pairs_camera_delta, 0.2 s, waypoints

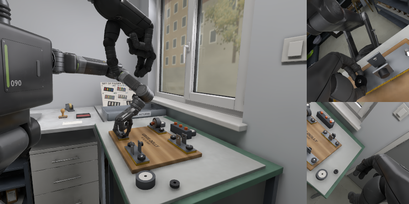R -52 -66 339, -2 99 15, 81 -8 58, 37, tips 15 21 124, 24 72 125, 6 73 125, -10 40 66, -22 39 59. L -144 155 789, -2 99 15, 90 -5 43, 20, tips 17 -29 124, 24 -65 125, 5 -62 124, -10 -40 60, -21 -40 54. Base. Camera 335, 2 -99 -15

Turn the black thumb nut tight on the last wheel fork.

R: position x=+0 y=+0 z=-1 grip=-1 thumb thumb_x=+0 thumb_y=+0 thumb_z=+0 index index_x=+0 index_y=+0 index_z=+0 middle middle_x=+0 middle_y=-1 middle_z=+0 ring ring_x=+0 ring_y=+0 ring_z=+0 little little_x=+0 little_y=+0 little_z=+0 | L: position x=-1 y=-1 z=+0 rotation rx=+0.1 ry=+16.8 rz=+2.4 grip=-17 thumb thumb_x=+2 thumb_y=-33 thumb_z=-14 index index_x=-3 index_y=+17 index_z=-6 middle middle_x=+0 middle_y=+13 middle_z=-6 ring ring_x=+0 ring_y=+0 ring_z=-2 little little_x=+0 little_y=+0 little_z=-1 | base forward=+0 left=+0 turn_left=+0.0
